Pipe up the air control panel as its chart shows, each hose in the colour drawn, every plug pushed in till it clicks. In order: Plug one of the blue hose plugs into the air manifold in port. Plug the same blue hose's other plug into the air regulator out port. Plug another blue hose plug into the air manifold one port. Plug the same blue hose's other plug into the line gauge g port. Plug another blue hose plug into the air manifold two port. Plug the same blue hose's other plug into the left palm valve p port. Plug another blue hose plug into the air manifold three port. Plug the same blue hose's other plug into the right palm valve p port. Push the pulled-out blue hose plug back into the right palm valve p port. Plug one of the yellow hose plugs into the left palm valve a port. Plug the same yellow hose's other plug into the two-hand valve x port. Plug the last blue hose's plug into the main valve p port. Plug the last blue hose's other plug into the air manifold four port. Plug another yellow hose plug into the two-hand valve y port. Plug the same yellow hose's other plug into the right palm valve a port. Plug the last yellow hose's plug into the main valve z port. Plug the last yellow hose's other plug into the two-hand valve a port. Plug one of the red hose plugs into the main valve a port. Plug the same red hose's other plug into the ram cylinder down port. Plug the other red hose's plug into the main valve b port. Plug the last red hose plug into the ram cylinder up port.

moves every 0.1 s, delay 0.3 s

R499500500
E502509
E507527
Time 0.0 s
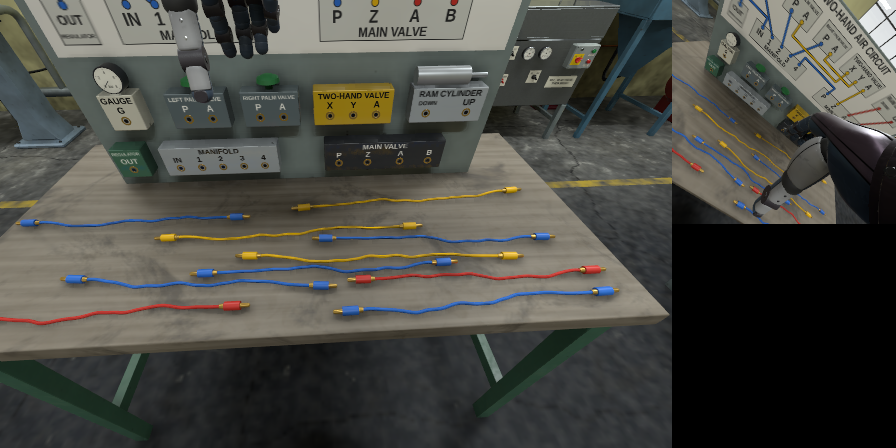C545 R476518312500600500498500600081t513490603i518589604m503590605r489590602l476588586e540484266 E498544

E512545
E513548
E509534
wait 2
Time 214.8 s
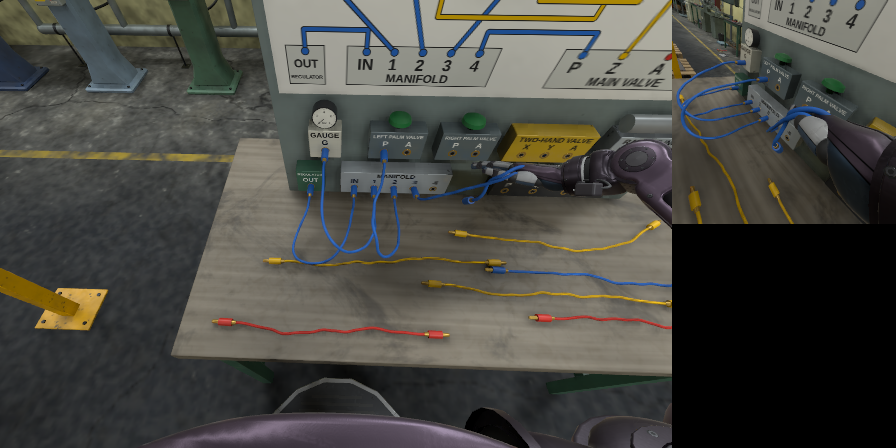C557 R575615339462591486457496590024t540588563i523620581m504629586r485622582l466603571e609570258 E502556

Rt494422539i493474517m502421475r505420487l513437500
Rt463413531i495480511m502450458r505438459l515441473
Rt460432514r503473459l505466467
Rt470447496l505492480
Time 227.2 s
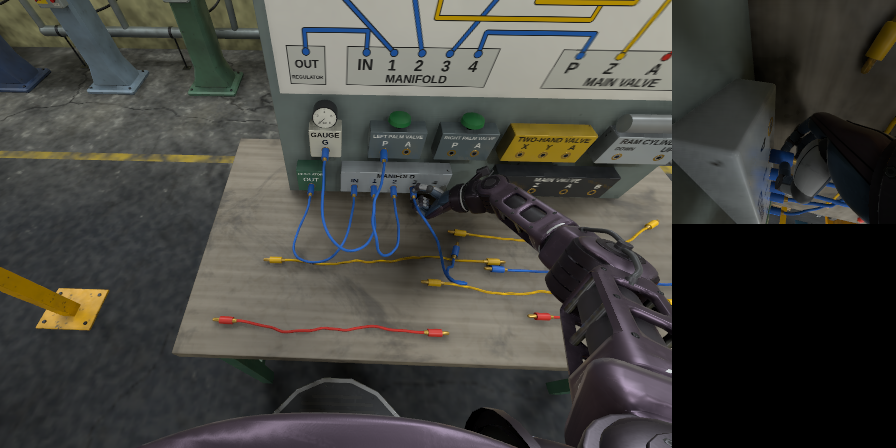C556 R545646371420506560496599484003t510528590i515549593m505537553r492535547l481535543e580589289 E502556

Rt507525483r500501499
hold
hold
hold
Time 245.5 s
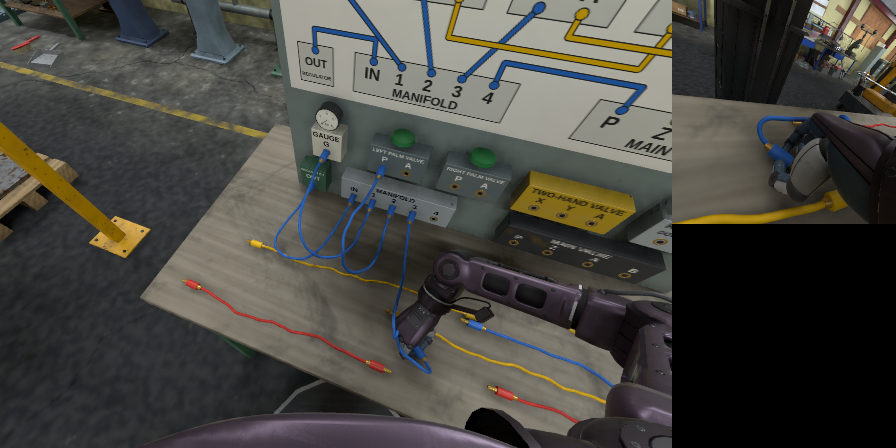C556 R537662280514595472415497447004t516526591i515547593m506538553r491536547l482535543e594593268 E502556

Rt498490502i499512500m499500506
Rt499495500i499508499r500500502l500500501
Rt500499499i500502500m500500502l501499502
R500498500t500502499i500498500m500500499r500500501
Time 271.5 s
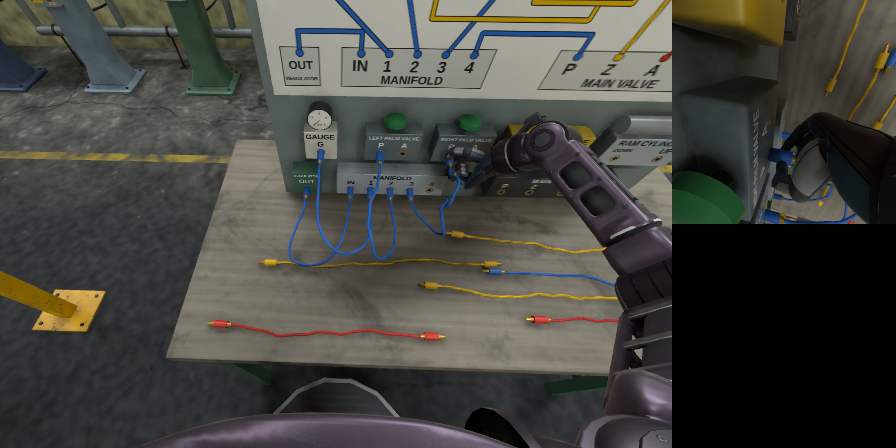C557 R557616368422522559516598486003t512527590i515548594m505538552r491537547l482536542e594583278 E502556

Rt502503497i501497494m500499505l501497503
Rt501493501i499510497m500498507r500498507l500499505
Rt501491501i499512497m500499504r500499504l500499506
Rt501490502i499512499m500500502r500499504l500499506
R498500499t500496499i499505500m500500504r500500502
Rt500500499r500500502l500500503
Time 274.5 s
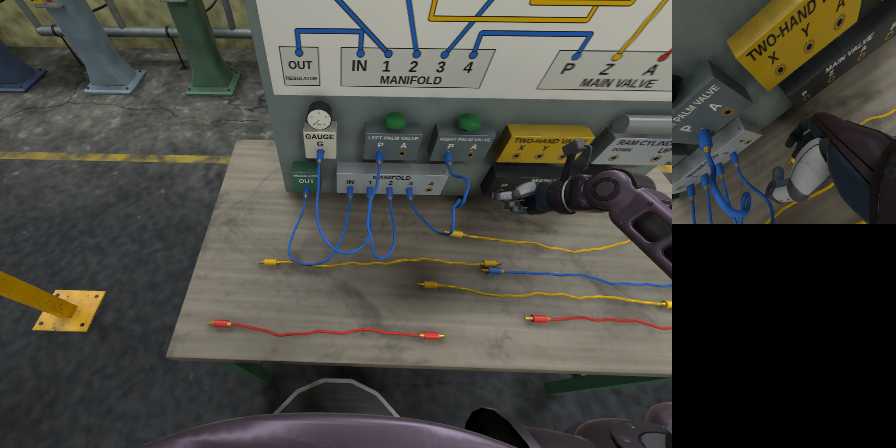C556 R579622348416550522552561560017t514519590i514561591m505536563r492533555l482533550e607577257 E502556

R509520499510487488500
R509519500511488488500
R508519500511488488500
R508520500511487488500
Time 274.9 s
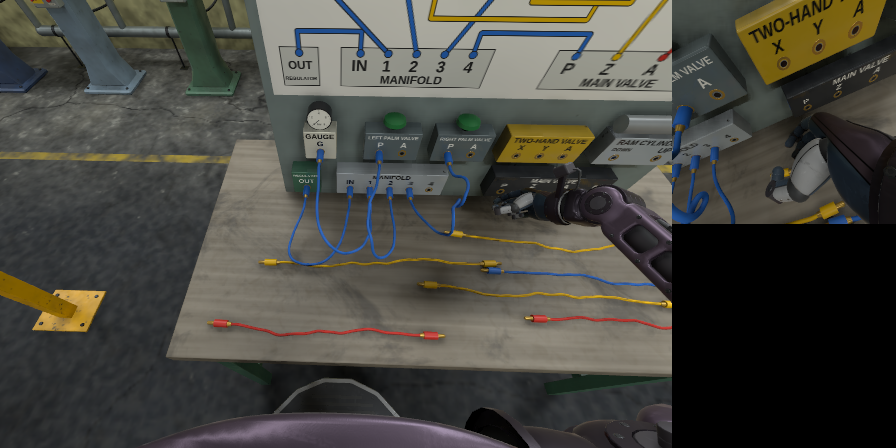C556 R583631348422560516548543576017t514519590i514561591m505536563r492533555l482533550e605581256 E502556

R507520500511487488500
R505520499511487489500
R502520500511487488500
R493523501510487488500
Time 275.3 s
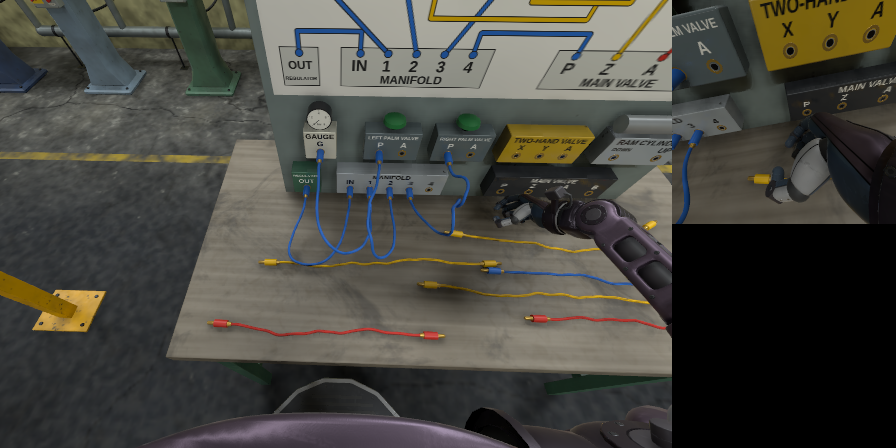C556 R587639348430570512539523589017t514519590i514561591m505536563r492533555l482533550e603586257 E502556

R486523502510489489500
R487515501507493493500
R494506500503497496500
hold
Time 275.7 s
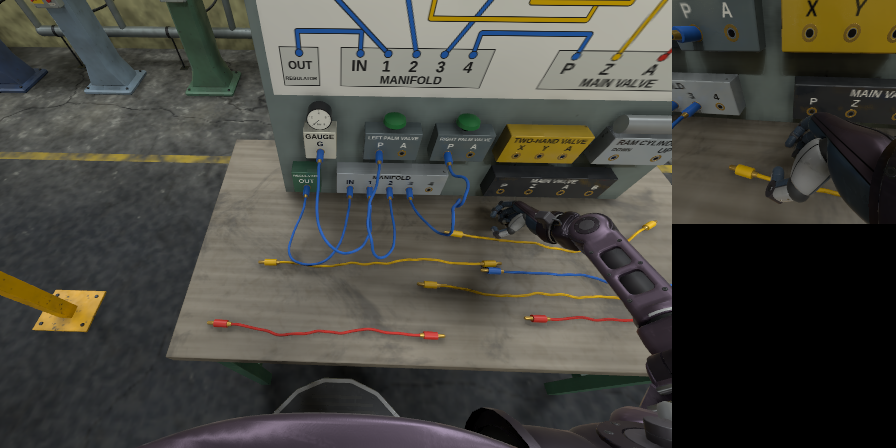C556 R588648348439579511524504597017t514519590i514561591m505536563r492533555l482533550e599593258 E502556

hold
hold
hold
Re502497501
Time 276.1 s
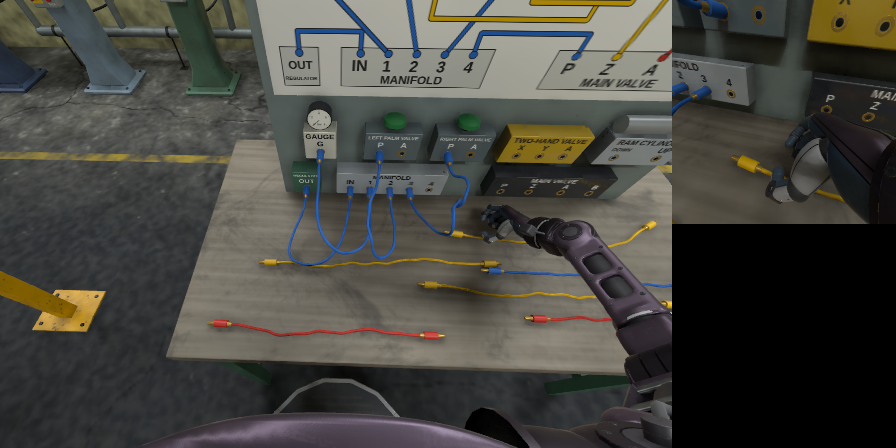C556 R585652348444582512518497598017t514519590i514561591m505536563r492533555l482533550e596596258 E502556

R499498500
hold
hold
hold
R487507500500502500500
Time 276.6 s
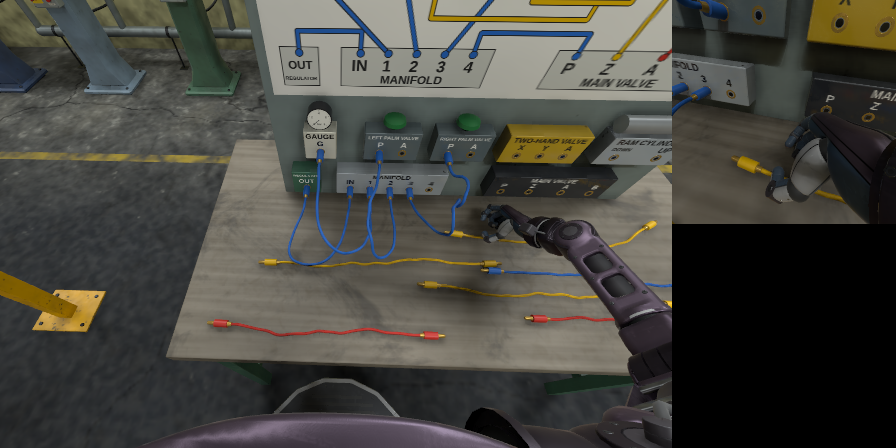C556 R585652349444582512518497598017t514519590i514561591m505536563r492533555l482533550e597595258 E502556

R476515501500505500500
R472519502500506500500
R476518502500505500500
R484516502500503500500
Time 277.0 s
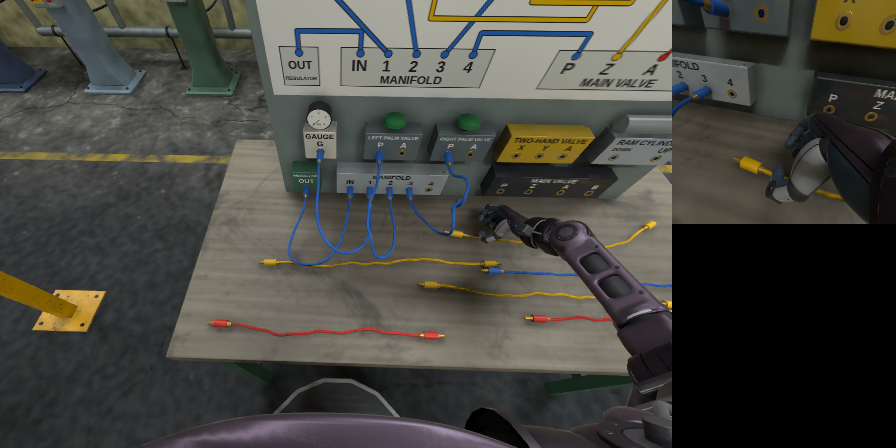C556 R582654349444582513520498598017t514519590i514561591m505536563r492533555l482533550e597595258 E502556

R491514501
R496509500
hold
hold
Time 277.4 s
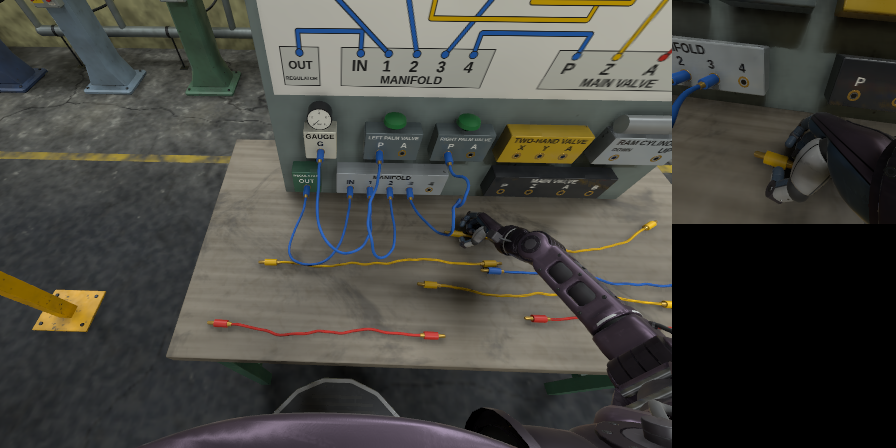C556 R575661350445582516525498597017t514519590i514561591m505536563r492533555l482533550e594599259 E502556

Rt500505500i500496501
hold
Ri501495500
Ri501495500
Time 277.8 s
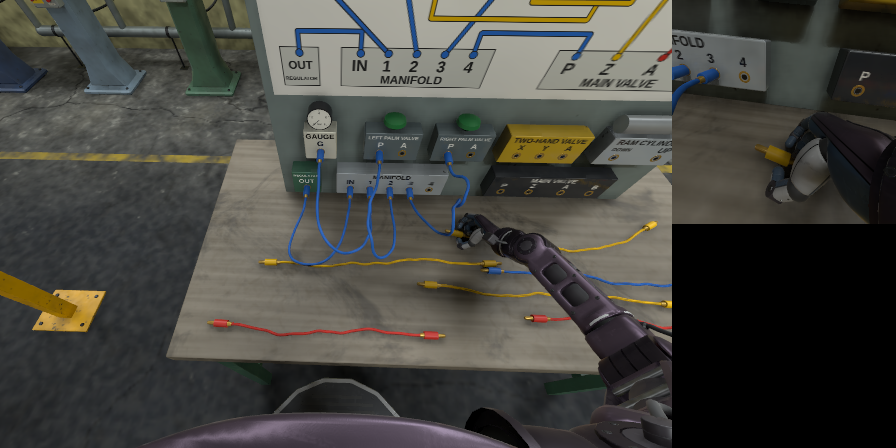C556 R574663350445582517526497597017t514519590i514561591m505536562r492533555l482533550e592600259 E502556

Ri501495500
Rt500502500i500495500
Rt500503500i500495500
Rt500498500i500495500
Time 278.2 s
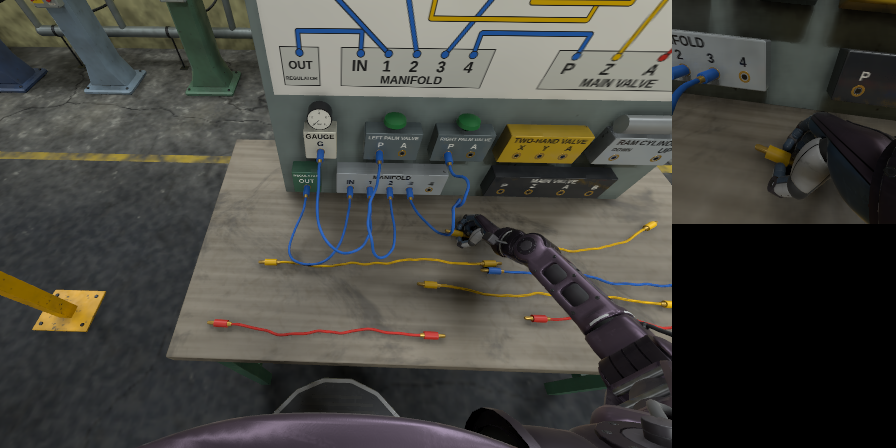C556 R574663350445582517526497597009t514523591i515554592m505536562r492533555l482533550e592600259 E502556

hold
Rt502509496i502491495m500500499r500501499l500500499
Rt503520490i504484488m500500497r500500498l500500498
Rt504527484i505479482r500500497l501500498
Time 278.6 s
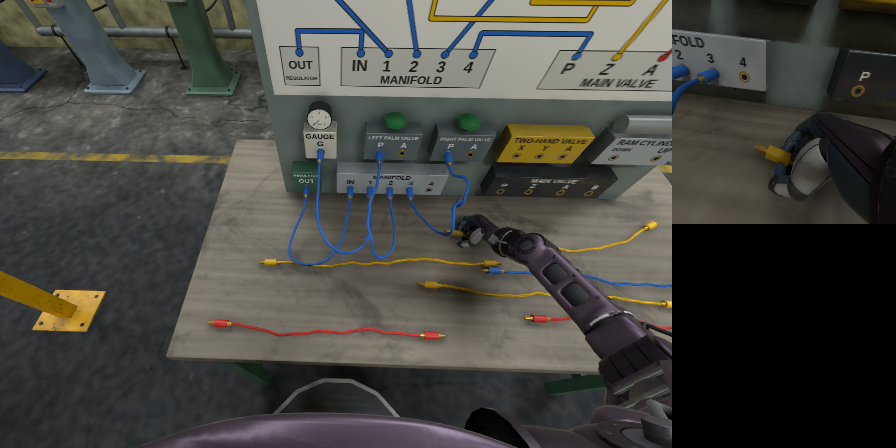C556 R574663350445582517526497597007t514523591i515550592m505536562r492533555l482533550e592600259 E502556

Ri505479483m500500497l501501498
Rt503521489i504482488m500500497r500500498l501501498
Rt502516492i503485491r500500498
Rt501512495i502488494m500500497r500500498l500500498
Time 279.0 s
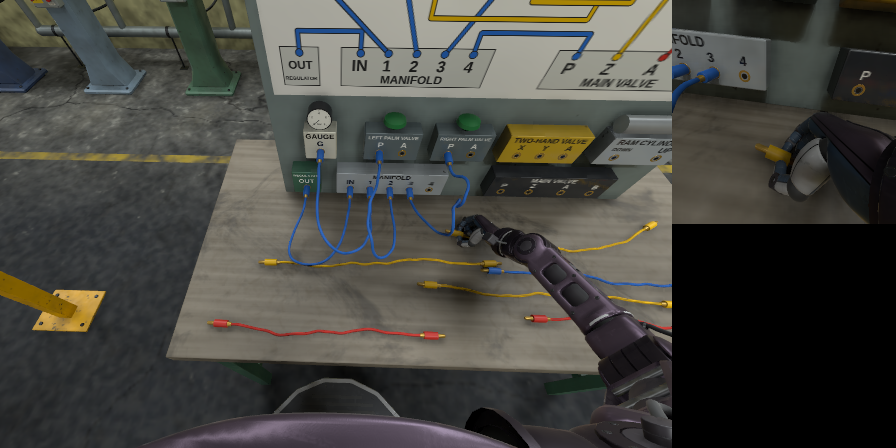C556 R574663350445582516525498597003t515526590i516548591m505536560r492534553l482533548e592600259 E502556

Rt501513494r500500498l500500498
Rm500500497r500500498
R499496500
R499482499500500501500m500501498r500501498l500500498
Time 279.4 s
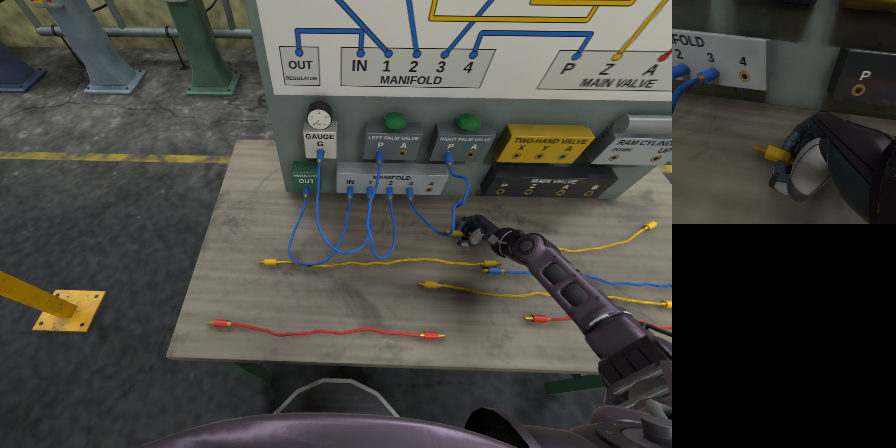C556 R574663350445582516525498597004t515526591i516548592m505536556r492534551l482534546e592600259 E502556

R500467495498499502500
R505460484496497504500t502515493i501486491m500501499l500501498
R509460472494495506500t503517491i502484489r500501499
R507461463493494507500t503519489i502482487
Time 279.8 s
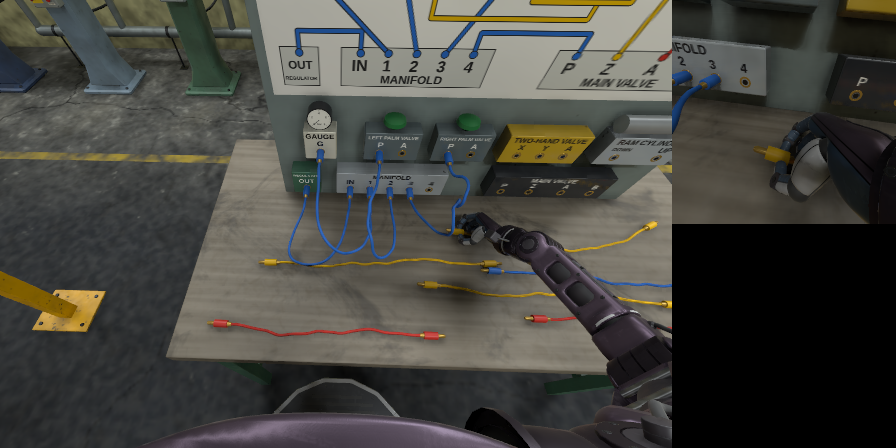C556 R574659350445582516525498597004t514526590i517548592m505537553r492534548l482534544e594599259 E502556

R503461458492493508500t504521488i504480486r500501499
R498462457492492509500t504523486i505479484
R493462459492492509500t504525483i505477481e519457479
R487463462492492509500
